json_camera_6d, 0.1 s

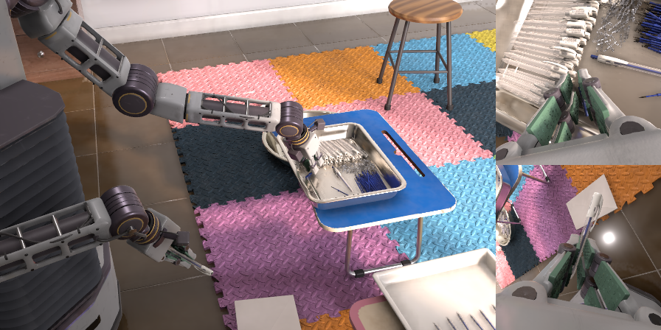R -142 191 1228, 35 46 82, -51 83 -24, 8. L 192 -4 1701, 36 50 79, 76 34 -56, 12. Camera 1252, -3 -83 -56
{"right": {"position": [-0.142, 0.191, 1.228], "rotation": [0.786, 0.328, -0.524, -0.508, 0.826, -0.244], "gripper": 0.008}, "left": {"position": [0.192, -0.004, 1.701], "rotation": [0.544, -0.799, 0.256, 0.757, 0.336, -0.560], "gripper": 0.012}}

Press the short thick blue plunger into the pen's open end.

{"right": {"position": [-0.142, 0.191, 1.228], "rotation": [0.786, 0.328, -0.524, -0.508, 0.826, -0.243], "gripper": 0.000}, "left": {"position": [0.192, -0.002, 1.702], "rotation": [0.544, -0.799, 0.256, 0.757, 0.335, -0.561], "gripper": 0.012}}
